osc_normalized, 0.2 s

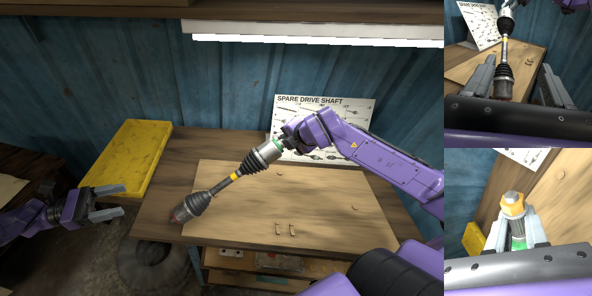R 476 -412 281, 62 -18 -76, -77 -32 -56, 23. L 491 107 242, -16 -99 0, -99 16 -2, 62. Base. Head -23 45. Camera 126 -38 716, 65 -28 -71, -40 -92 0

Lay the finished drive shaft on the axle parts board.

[0.009, -0.134, -0.201, 0.141, 0.064, -0.039, 1.00, 0.000, 0.000, 0.000, 0.000, 0.000, 0.000, -0.33, 0.000, 0.000, 0.000, 0.000, 0.000]
